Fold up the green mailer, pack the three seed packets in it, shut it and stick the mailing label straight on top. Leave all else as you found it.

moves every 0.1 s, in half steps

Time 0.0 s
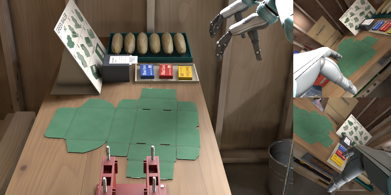C529 R578643632500600500400500508096t515488623i521606624m504606625e663628651 L568624538500600500600500492096t515512623i521394624m504394625e593583462

hold
B505502504
B517507513
B530513523
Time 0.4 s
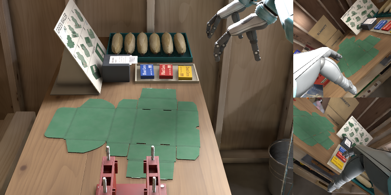C529 R572642628500600500400500506096t515488623i521606624m504606625e658628649 L565624534499600500600501494096t515512623i521394624m504394625e592583460

B537517528
B535516526
B523510517
hold
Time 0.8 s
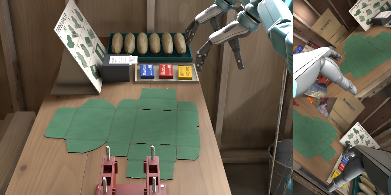C529 R553643616501600500400501499096t515488623i521606624m504606625e637628643 L552625521500600500600500501096t515512623i521394624m504394625e585583449

hold
hold
hold
hold
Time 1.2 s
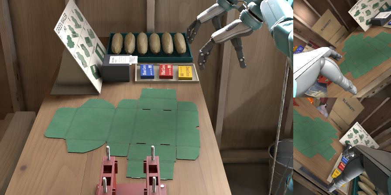C529 R554643617500600500400500499096t515488623i521606624m504606625e638628643 L553624522500600500600500500096t515512623i521394624m504394625e585583449

hold
hold
hold
hold
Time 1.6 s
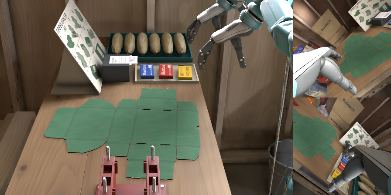C529 R555643617500600500400500499096t515488623i521606624m504606625e637628643 L553624522500600500600500500096t515512623i521394624m504394625e585583449

hold
R500506500 L500506500e503520502
R500518500e500516503 L500518500e508550506
R500534500e499530504 L500534500e511576509
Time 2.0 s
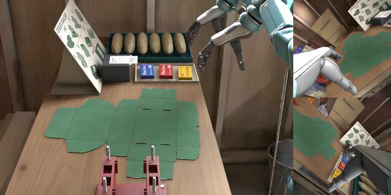C529 R554645617500600500400500499096t515488623i521606624m504606625e637629643 L553627522500600500600500501096t515512623i521394624m504394625e586588450

R500546500e502540504 L500546500e511586509
R500556500e505544504 L500556500e513592510
R500554500e503544502 L500554500e510584510
R500546500e499544502 L500546500e505574509
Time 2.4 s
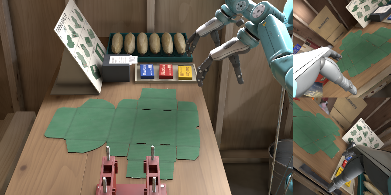C529 R554657617500600500400500499096t515488623i521606624m504606625e638638644 L553638522500600500600500500096t515512623i521394624m504394625e588607452

R500542500e498542503 L500544500500500500500e504568508
R500542500e498542503 L500542500e503566510
R500542500e498542503 L499542502e503568510
R499542502e498542503 L500542500e504570511
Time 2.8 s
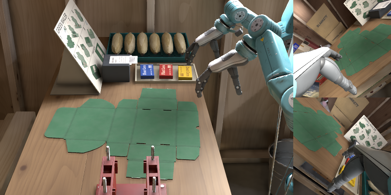C529 R554665617500600500400500499096t515488623i521606624m504606625e638648645 L553646522500600500600500500096t515512623i521394624m504394625e589621454

R500542500e498542503 L500542500e506572512
R500538500e496542505 L500540500e505574516
R500528500e491540505 L500530500e501570521
R500514500e494524505 L500514500e504552521
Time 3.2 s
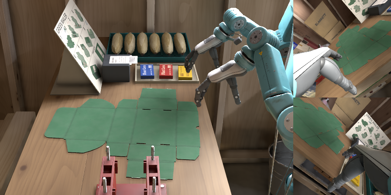C529 R554673617500600500400500499096t515488623i521606624m504606625e637657646 L553655522500600500600500500096t515512623i521394624m504394625e590637457

Le506526515
hold
hold
L500502500
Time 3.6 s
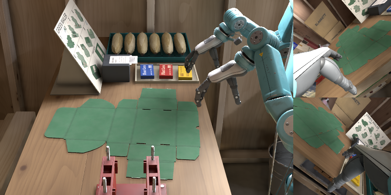C529 R555673617500600500400500499096t515488623i521606624m504606625e637657646 L553654522500600500600500500096t515512623i521394624m504394625e591640459

Rt500501500i500499500m500499500 Lt500499500i500501500m500501500
R485500496t500504501i500498501 L483500492499500502500t500496501i500502501
R465500490499498502500t500503501i500497501m500497500 L459500484500502503500t500497501i500503501m500503500
R437500484499498504500m500497500 L431502472502502504500m500503500
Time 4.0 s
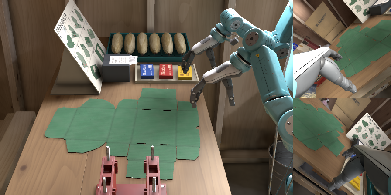C529 R551673616500600500400500499096t515491624i521604625m504605625e633658645 L549654521499600500600501500096t515509624i521396625m504395625e591639457

R417500479501496506500t500502501i500497501m500499500 L410504463501504506500t500498501i500503501m500501500
R408498475501496506500 L398504459499504507500
R406498475499496507500t500506501i500497501m500498500 L395506459501504508500t500494501i500503501m500502500
R407498476498496509500t500503500i500498500m500497500 L397508461501504508500t500497500i500502500m500504500
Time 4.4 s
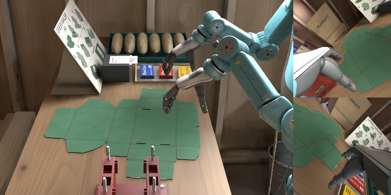C529 R530673611495600500400495496092t515494625i521600626m504602625e618657640 L526655512495600500600505497092t515506625i521400626m504398625e590635453

R412498477498496509500t500503500m500495500 L401510461501504508500t500497500m500505500e489480491
R416500478498496509500i500496499m500495500 L405512462501504508500i500503499m500505500
R420500479499496507500t500502500i500497498m500495500 L411516464501504508500t500498500i500503498m500505500
R426500481499496507500t500506500i500495498m500495500 L418516469501504511500t499494499i500505498m500505500
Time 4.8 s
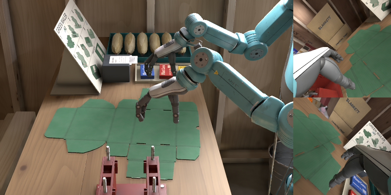C529 R512672606491600499401491493082t515498626i521593626m504596625e604654634 L506658504490599501599510494082t516502625i521407626m504404625e587631453

R429498483498496509500t500506499i500499499m500495500 L422518473501504511500t499499499i500501499m500505500
R435500485500496510500t500506499i500496500m500495500 L428520475501504508500t500498499i500504500m500505500
R440500486500494510500t500502499i500496500m500495500 L433522479501504508500t500497500i500504500m500505500
R446500488498494509500t500503500i500495500m500495500 L439524481501504508500t500496500i500506500m500505500
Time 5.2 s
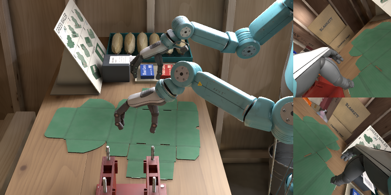C529 R498672603485599498402485489070t516504624i521588625m504590625e596650629 L491662499484599502598516491072t515498624i521411625m504410625e584630456

R452500491498496509500t499504500i500496500m500495500 L445524486500504510500t500495500i500505500m500505500
R458500493499496507500t500505500i500495500m500495500 L453528489498504509500t500496500i500505500m500505500
R461500495499496507500t500504500i500495500m500495500 L459530491499504507500t500496500i500504500m500505500
R467500497498496509500t500504500i500495500m500495500 L464530495501504508500t500496500i500504500m500505500
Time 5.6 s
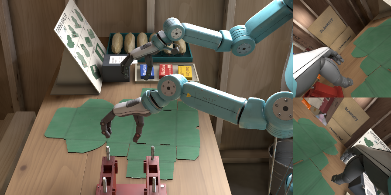C529 R489672601480598497403480486059t515509624i521582625m504584625e590647627 L481668496479598503597521488061t515493624i521417625m504417625e581629461

R473502499498496509500t500504500i500496500m500495500 L470532497501504508500t500495500i500504500m500505500
R477520500499496507500t500504500i500496500m500495500 L476544499501504508500t500496500i500505500m500505500
R480546503499494507500t500504500i500496500m500495500 L480558500499504507500t500496500i500505500m500504500
R486558502499496507500t500504500 L486562502501504506500t500496500m500503500
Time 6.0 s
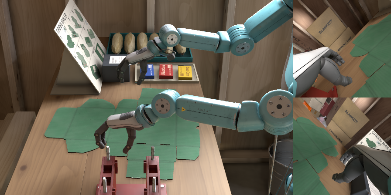C529 R484678602475597495405475483048t515514624i521577625m504577625e588645626 L476678496474597504596526486050t515488624i521423625m504423625e579631466

R493554502499498507500t500499500i501500500m499500500 L492550501501502506500t500496500
R497534500t500505500i500496500m500498500 L497532500t500496500
R500514500t500503500i500499500m500499500 Lt500497500i500503500m500502500
Rt500505500i500497500m500498500 Lt500499500i501500500m499500500
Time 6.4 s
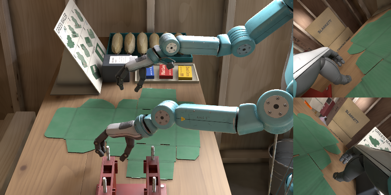C529 R483684602473596495406472482043t515518625i521575625m504576625e589647625 L475684496472596504595528485044t515484624i521425625m504424625e579632469

Rt499500500i500501500m500501500 Lt500499500i500499500
R500500500t500499500m500501500 Lt500499500m500499500
R500510500t500499500 L500510500
R502522501 L502522501
R503526500 L504526501
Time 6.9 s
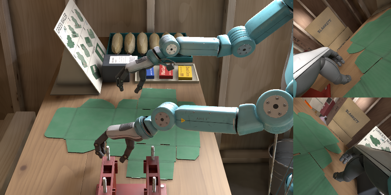C529 R483686602473596495406472482044t515518625i521576625m504577625e590647624 L475686497473596504595528485044t515483624i521424625m504424625e579633470

R506522499 L506520499
R511512499 L511514499
R518512499 L518512499
R523512500t501496500 L524510498
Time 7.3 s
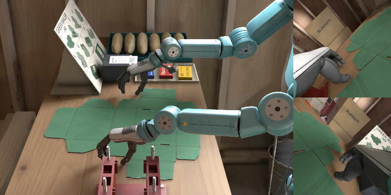C529 R485688602472596495406472482039t514522624i521576625m504577625e591648625 L477688497472596504595528485039t515478624i521424625m504424625e581635469

R528510499t501494501 L532508497t500506501
R536508500t501491501 L545508497t500508501e536520460
R541508499t501490501 L558508497t500509501
R547508498t501489501 L566508496t500509501
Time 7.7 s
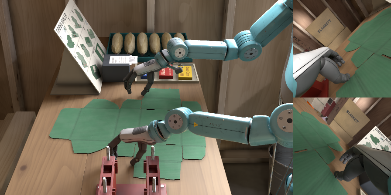C529 R492688601472596495406472482039t515522624i521576625m504577625e597652626 L486688496472596504595528485039t515478624i521424625m504424625e588639462

R551510499t501489501 L569508495t500510501
R551510499t501489501 L569508495t500511501
R550510501 L571510497
R546510500t500489501 L565510497t500511501
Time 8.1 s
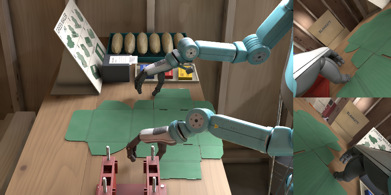C529 R502688601472596495406472482041t516520624i521576625m504577625e606657629 L500688495472596504595529485041t515480624i521424625m504424625e599643453

R543512500t500489501 L560510498
R537512498t500489501 L550510498t500511500
R528512499t500489501 L540512498
R520512500t500489501 L524512498t500511500
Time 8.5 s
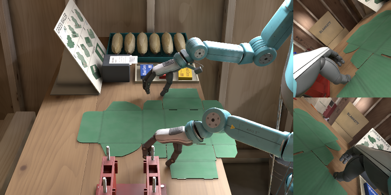C529 R509688600472596495406472482042t516519624i521576625m504577625e612659630 L510688495472596504595528485043t515482624i521424625m504424625e607645449

Rt500488501 L511510499
hold
hold
Rt499488500 B498500500
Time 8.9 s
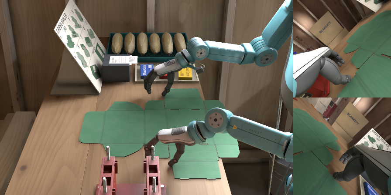C529 R509688600472596495406472483043t516518625i521576625m504577625e613659630 L511688495472596505595528485044t515482624i521424625m504424625e608645448

B488500500
Lt500511501 B475500500
L511510499 B467500500
Rt500487500 B472500500
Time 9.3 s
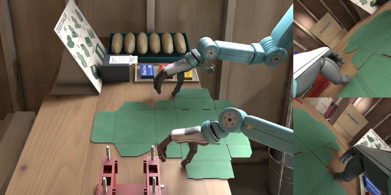C529 R521688600472596495406472482045t515516624i521576625m504577625e622659630 L522688495472596505595528485045t515484624i521424625m504424625e617645448

Lt501510501 B486500500
hold
Lt501508501
Rt500495501 Lt501505500
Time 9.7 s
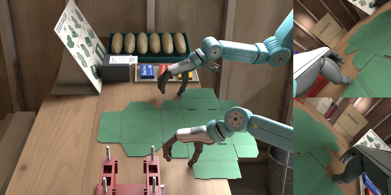C529 R522688600473596495406472482050t515511624i521576625m504577625e626659631 L524687495472596505595528485050t515488625i521424625m504424625e620645448

Rt500497501 Lt500503500
Rt500498501 Lt500502500
Rt500499500 Lt500501500
Rt500501500 Lt500499500
Rt500501500
Rt500502500 Lt500498500
Rt500503500 Lt500498500
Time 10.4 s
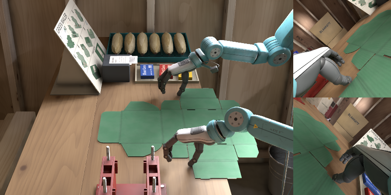C529 R523688600473596495405473482049t515513625i521576625m504577625e626659631 L524687495473596505595527485048t515487625i521424625m504424625e620645448

R496494499500500500500t500501500i500503500m500502500 L496490499500500500500t501497500
R493480499 L493468499t501496500
R493472499t500498500i500505500m500504500 L492460501502500501500t500497500
R503478500i500503500 L497474500503498500500
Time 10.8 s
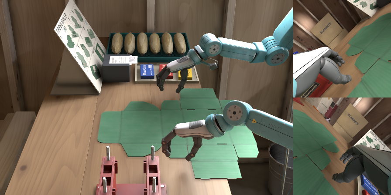C529 R522684600474596495405473482052t515513624i521580625m504580625e624659631 L523682495474596505595527485044t516483625i521424625m504424625e619643447

R511486496503498500500t500496500i500505500m500505500 L498488499505496496500
R521494489507494501500 L497496500509496495500
R533498480510490500500t500496500i500504500m500504500 L498498499515494491500
R546500473513486500500t500496500i500503500m500504500 L500498500518490486500
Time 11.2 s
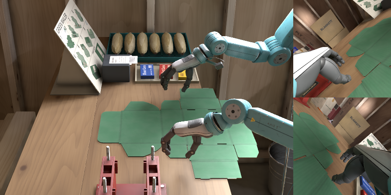C529 R526682598474596498406474477059t515510625i521584625m504584625e627659632 L523681495477597511597524490044t515482625i521424625m504424625e618643447

R556500467516484499500t500496500i500504500m500504500 L498498499521486483500
R561500464517484501500t500496500i500504500m500504500 L498500499525486481500
R559500460519482502500t500496500i500504500m500504500 L498500499527486481500
R555500459520482500500t500496500i500504500m500504500 L500500497527484481500
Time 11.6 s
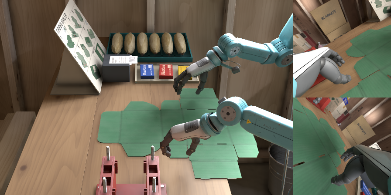C529 R540682590472596508411477461070t515504625i521590625m504590625e633661633 L523681496490595528599509505044t515482625i521424625m504424625e616642447

R551500461518484499500t500495500i500504500m500504500 L498500499529484479500
R544500463516484499500i500504500m500504500 L498502499529484479500
R537502463514486498500t500495500i500505500m500505500 L498502499529484479500
R528502464513486500500i500503500 L500500500529484479500
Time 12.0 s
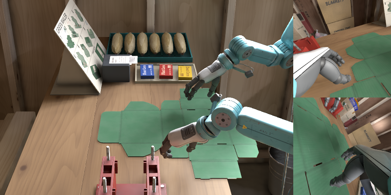C529 R549682582471594516416483449082t515498625i521595625m504595625e636662631 L523681496500588547598491517044t515482625i521424625m504424625e615642448

R523500460513486500500t500496500i500504500m500504500 L500502500527484481500
R521502453514486501500 L500502500529484482500
R521504443517484501500t500496500i500504500m500504500 L500504500529484479500
R522506439518484499500 L500504500529484479500
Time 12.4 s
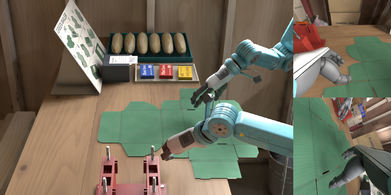C529 R553683573469592523421488440089t515495625i521599625m504599625e634663626 L524681497505577563594475524044t515482625i521424625m504424625e614643450

R519506436517484501500t501495499i500504500m500505500 L500502500527484481500
R518508438516484499500e470496474 L502504501526486482500
R515510448513486500500t500496499i500504499m500505500e465492486 L502504501523488483500
R510512465510490500500e479494491 L500504503519490485500
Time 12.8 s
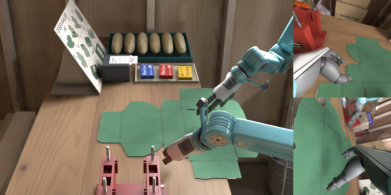C529 R556684561466589530428496430096t515490624i521604625m504604625e629662620 L524681498507563577587457527044t515482625i521424625m504424625e614644452

R506520479 L499500504516492489500
R503528492 L500500503511494493500
R501532498500498500500 L500502503506494495500
R500526500500498503500 L500504503505496496500
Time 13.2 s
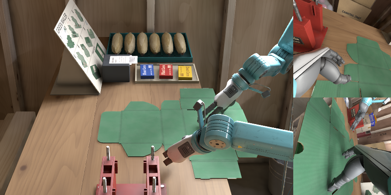C529 R557689558465588531430497428096t515488623i521606624m504606625e629662620 L524680499507555583582450527044t515482625i521424625m504424625e613644453

R502516501500500510500 L501506506
R506512502498502522500t501500500 L499512504
R508512503500500530500 L499516504
R508512503500500533500 L499518504
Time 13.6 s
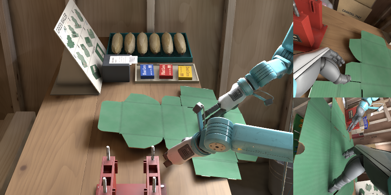C529 R558691558450581531432485429096t513487623i521606624m504606625e634663621 L524683500507554584582449527044t515482625i521424625m504424625e613645454

R505510504501500528500t503501501 L500516513
R503510502501500518500 L500510526
R502508501500500510500t504501501 L499504540
L497502553
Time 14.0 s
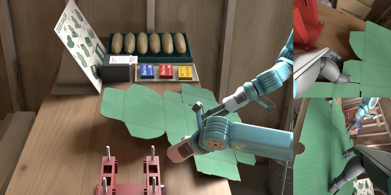C529 R558691558440574531434477429096t513488623i520606624m504606625e640664623 L524685506507554584582449527044t515482625i521424625m504424625e613646456

L498500562
Rt505501501 L498500564
Ri502499501 L498500559e488504521
L498500549
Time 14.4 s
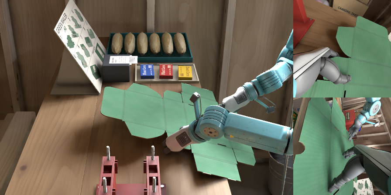C529 R558691558440574531434476428096t514488623i521606624m504606625e640664623 L524685518507554584582449527044t515482625i521424625m504424625e611648462

L498498539
Rt505501501 L500498536
L501498528
Rt505501501
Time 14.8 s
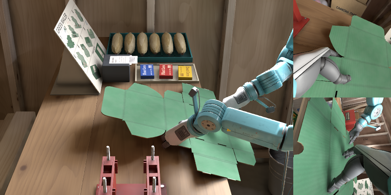C529 R558691558440574531434476428096t516486623i521606624m504606625e640664623 L523684525506554584582449527044t515482625i521424625m504423625e609648465

Lm500501500
Rt504503501
hold
R496506502499500494500 Lm500501500
R495506504500500487500t503504502 L502502507
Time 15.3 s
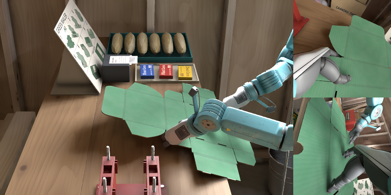C529 R558691558441575530434477428096t516486622i521605624m504606625e640664623 L523684525506554584582449527044t515482625i521424625m504423625e609648465

R492508504502502478500i503499500 L504502508
R490508503502502471500t503505502 L505502509499500502500
R490512503501500466500 L507502508
R490516503503500464500i503498501 L509502507500500503500m500502500
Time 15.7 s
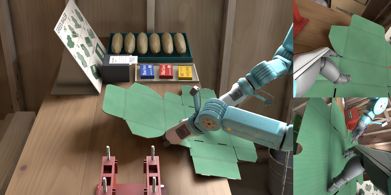C529 R557690558454584529431488428096t516487623i520606624m504606625e634663621 L524684525506555583582450527044t515482625i520423625m504423625e610648465

R492518504504502465500t502505502i503496502 L509500507i501501500
R493520502504502468500i504494502 L508500506502500504500
R495522504506502476500 L509494505504504508500
Ri505494502 L512484501506510512500i501503500
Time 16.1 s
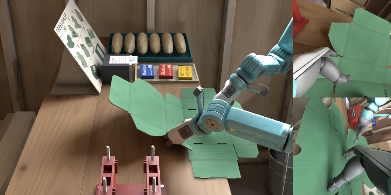C529 R557690557469591529431499428096t516488623i519605624m504606625e628662619 L526684525505554584584452526044t515482625i521421625m504425625e612650464

R501524506t501504501i506493502 L516476499508516519500i501504500
Ri506492502 L521474499509520527500i501505500
Ri506491503 L527476498508520532500m500499500
R502526507507500491500i506489503 L530478498506520535500i501506500
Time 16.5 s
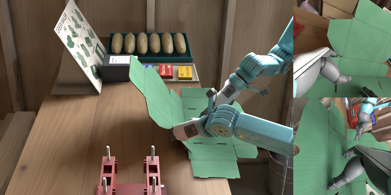C529 R557690557469591528430498428096t517491624i519604624m504606625e628662619 L530679525507550586593466513046t515482625i521420626m504423626e618651459

Rt500501500i507489503 L533482500505518536500i501508500
Rt499499500 L536486500503514538500m500503500
Rt499497500i507489503 L537490501501512538500i500510499m500505499
Rt499497499i507488503 L536494503499510537500i500509499
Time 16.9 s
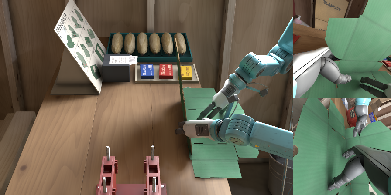C529 R556690557468591527431497428096t516490624i520602625m504606625e628662619 L536677524503550587599488504045t515482625i522423626m504422626e628653455

Rt500497499 L534500501498508539500m500504499
Ri507488503 L532502502495506539500
L533506503493506538500i500506499m501505499
L532510504492506539500
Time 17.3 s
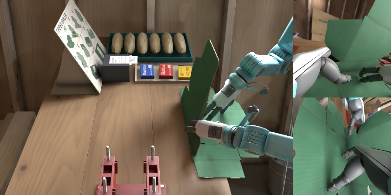C529 R557689557468591526431497428096t516487623i522600626m504606625e628662619 L544678524491551586598518499043t515482625i521425626m504423626e637655453

L529512505491506538500m501504499
Ri504492501 L526514505489506534500i500504499
Ri503494501 L515510504490504520500m500503499
L497500500493504499500
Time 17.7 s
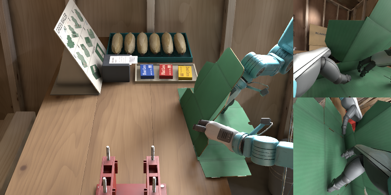C529 R557689557468591526431497428096t516487623i523598626m504606625e628662619 L548681524482552584592539496042t515482625i522426625m505425625e644658457

Rt500501500i503495501 L479492494495502481500i499502499
Ri503495501 L467490487495500471500m500501499e439458445
Ri502495501 L462492481494500465500m500500499
L460498474491500463500i500501500m500498501
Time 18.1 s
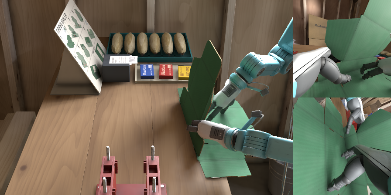C529 R557689557468591526431497427096t516488623i522599626m504606625e628662619 L543679522493555583598521494041t515482625i521426625m505427624e634652449

L460506464483498467500i500501500m500497501
L462514451477498474500
L472518448475496483500i500500501
L486520456473496492500
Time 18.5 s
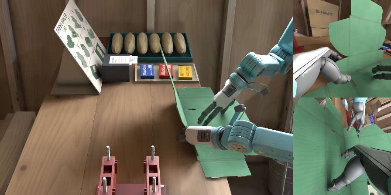C529 R557690557468591526431497427096t516488623i521599626m504606625e628662619 L537681513504567575600501494043t515482625i521425625m504424625e625646445

Ri502494501 L499520469470494497500
L507516481470492500500i500500499
L519508489476490502500
L534502498486494502500
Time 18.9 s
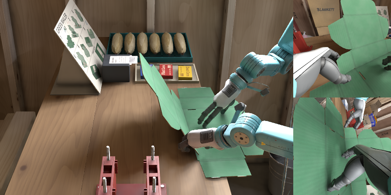C529 R557690557468591526432497427096t516488623i521599626m504606625e628662619 L539685507500580560600500500043t515482625i521425625m504424625e627644443

L544496509493496499500i500499500
Ri503493502 L548492519
L544490531
Ri503492502 L534490541i501503500
